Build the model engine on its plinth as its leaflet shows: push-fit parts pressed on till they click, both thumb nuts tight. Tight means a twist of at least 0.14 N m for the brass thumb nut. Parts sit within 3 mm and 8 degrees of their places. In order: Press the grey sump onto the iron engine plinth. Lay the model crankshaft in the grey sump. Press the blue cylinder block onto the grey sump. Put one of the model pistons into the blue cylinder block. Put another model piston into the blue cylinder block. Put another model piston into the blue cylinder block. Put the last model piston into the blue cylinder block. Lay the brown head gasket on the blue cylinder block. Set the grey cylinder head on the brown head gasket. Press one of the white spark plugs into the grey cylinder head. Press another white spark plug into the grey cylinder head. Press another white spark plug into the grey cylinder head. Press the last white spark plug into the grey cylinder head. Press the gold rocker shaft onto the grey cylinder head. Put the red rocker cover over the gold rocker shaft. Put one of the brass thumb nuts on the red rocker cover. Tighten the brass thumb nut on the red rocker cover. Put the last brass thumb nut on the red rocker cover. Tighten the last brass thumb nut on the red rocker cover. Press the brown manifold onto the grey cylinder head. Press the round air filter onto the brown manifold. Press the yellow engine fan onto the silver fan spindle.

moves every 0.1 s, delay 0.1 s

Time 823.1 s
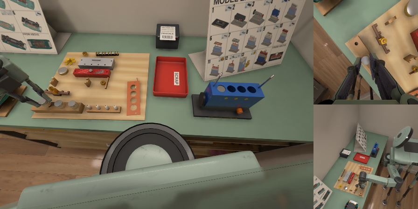C561 R396590305500600501559499581024e416546218 E492561

R500491500
R500497500
hold
hold
R505487504500505500500
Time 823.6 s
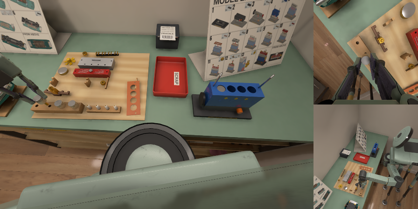C561 R396586305500600501559499581024e416544219 E492561

R511475510500511500500
R522470518500516500500
R532472524500519500500
R538475529500521500500
R540479529499521500500
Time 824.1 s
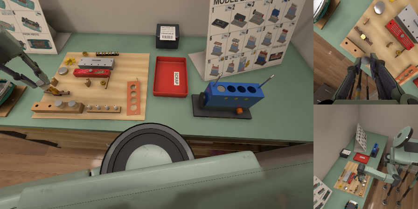C561 R407572314500600501578500562024e416539226 E492561

R542482529500521500500
R544484528500521499500e495498535
R545485526500520499500e495501537
R546487526500520499500e498499538
R548488524500521500500e500500540
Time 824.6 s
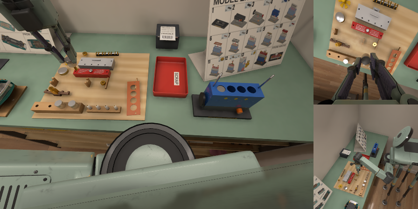C561 R431563329500600500596500527024e414535245 E492561

R548489522500521500500e506492536
R549490521500521499500e510486533
R549490518500520499500
R551491516501521500500
R551492514501520500500
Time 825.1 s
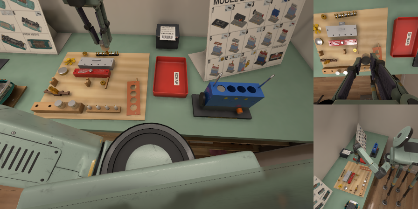C561 R458557341500600500599500487024e418530266 E492561

R553493511500521499500e513500541
R553493508500521499500e515501540
R553494504500520499500
R555494501500521499500
R554496498500521500500
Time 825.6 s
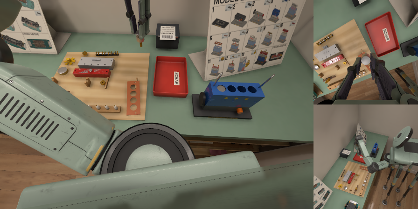C561 R488553345500600500586500450024e426527286 E492561

R553497494500521500500
R554497490500521499500
R553498486500520499500
R552499482500520499500
R550500479500521499500
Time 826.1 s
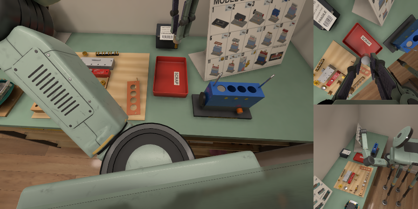C561 R517551340500600500560500420024e440523302 E492561

R547501476500521499500e528504528
R545503473500520499500e531510532
R544505470500520500500e532506526
R542506467500521500500e532499518
R540509463499521499500
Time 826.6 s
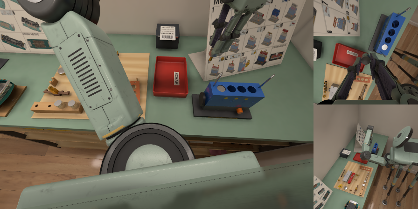C561 R543553326500600500524500403024e457524316 E492561

R535513464499519499500e532507519
R527518470499515499500e530516522
R519522477500510500500e521515517
R509523488500505500500
R503521496
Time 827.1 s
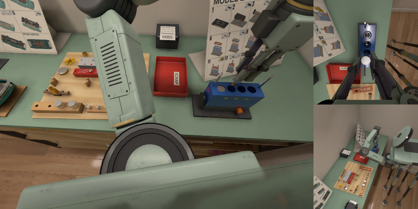C561 R558562310499600500496500400024e473528326 E492561

R500515500
R500509501
R499506500
R499504500
R500502500
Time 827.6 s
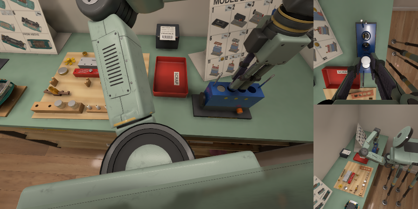C561 R558569309500600500495500400024e473531328 E492561

hold
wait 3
R500501500
R500502500
R500504500
R500506500500500499500
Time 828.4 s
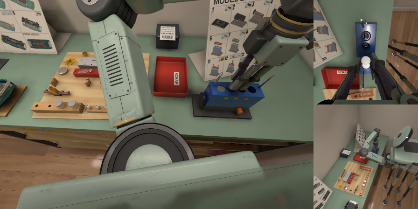C561 R558570309500600500495500400024e473531328 E492561

R500509500
R500511500
R500509500
R500506500
R500503500
